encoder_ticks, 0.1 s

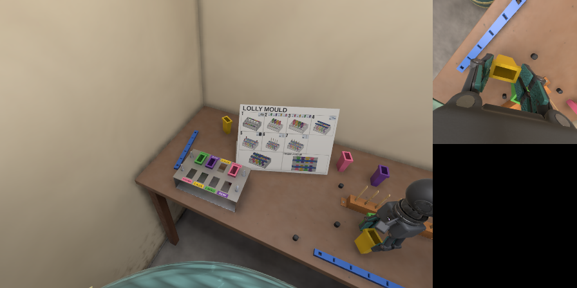R joints 124 63 32 129 86 60 -56, 543 -337 123, 1 1 -100, 90 43 1, 54. Torso joints 728. Base. Camera 126 28 779, 66 26 -71, 37 -93 0
3463,2764,2417,3512,3022,2730,1408,54,728,0,0,2048

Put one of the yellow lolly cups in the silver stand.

3455,2707,2462,3519,3055,2732,1481,45,728,0,0,2048
